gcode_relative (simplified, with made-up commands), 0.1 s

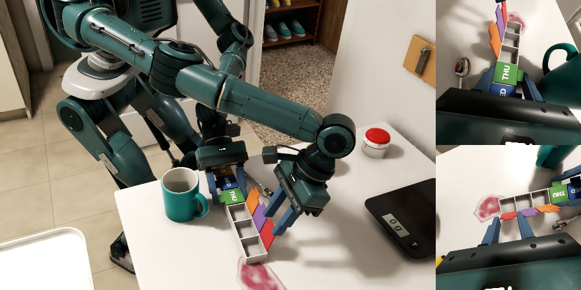R 569 -388 90, -33 -26 -91, -63 78 1, 36. L 446 -305 19, 49 -62 -61, -79 -62 -1, 55. Camera 666 -900 696, -30 71 -64, 92 40 1

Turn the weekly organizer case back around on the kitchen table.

T1 G91 G1 X-0.2 Y-0.1 Z-2.4 A0.0 B0.0 C0.0 S36.5
T2 G91 G1 X0.0 Y0.0 Z0.0 A0.0 B0.0 C0.0 S42.8
